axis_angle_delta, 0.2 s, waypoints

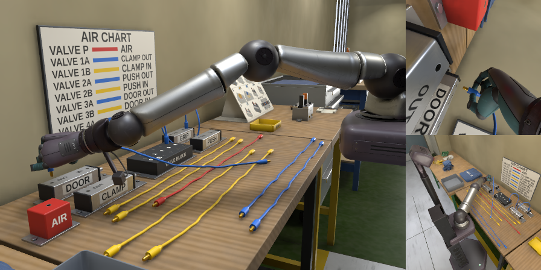R 775 486 91, 86 -30 -42, 34 94 1, 2, tips 18 35 106, 19 58 108, 7 45 63, -10 43 56, -22 42 51. Base. Camera 47 1049 366, 46 -86 -24, -89 -47 -2

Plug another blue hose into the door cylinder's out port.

position: 0.0 -0.1 0.0; gripper: 0.0; thumb: 0.2 1.6 -0.9; index: 0.2 -1.7 -1.1; middle: 0.0 0.0 0.0; ring: 0.0 0.0 0.0; little: 0.0 0.0 0.0
base: 0.0 0.0 0.0
